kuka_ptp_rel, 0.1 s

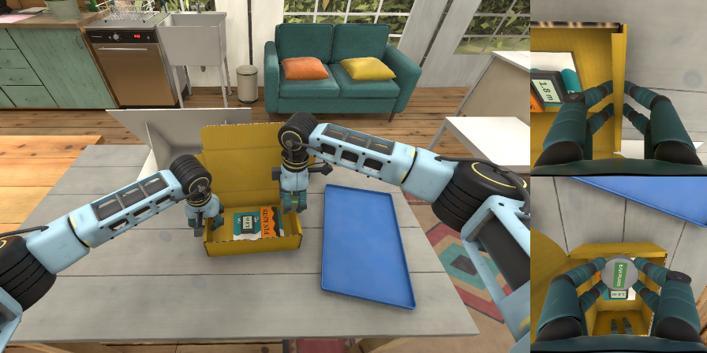R joints 76 29 -82 85 -102 91 55, 506 -107 899, -1 -1 -100, -100 1 1, 35, tips 19 -24 130, 19 27 131, -19 27 131, -19 -24 130. L joints 59 30 -73 89 -123 86 146, 507 122 830, 14 0 -99, 0 100 0, 3, tips 18 9 131, 19 -10 131, -19 -10 131, -19 9 130. Torso joints 689. Base. Head -6 46. Camera 122 5 1393, 70 -8 -71, -10 -99 1

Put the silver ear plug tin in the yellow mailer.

R: PTP_REL {A1 -1.07, A2 -2.28, A3 -0.87, A4 -2.42, A5 -1.05, A6 -1.48, A7 -0.05}
R: GRIP(19.9)
L: GRIP(0.0)
